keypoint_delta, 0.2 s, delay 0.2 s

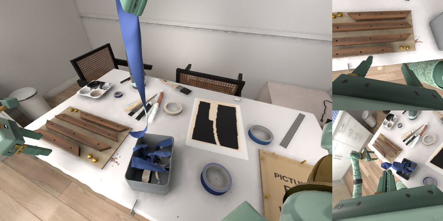R -37 14 201, -51 82 26, 79 32 53, 1. L -409 385 243, 27 91 31, 76 0 -65, 80. Base. Head -29 44. Camera 1271, 0 69 72, 100 0 0

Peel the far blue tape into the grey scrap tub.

R503510507504501502497498497 L500500500 B500500500
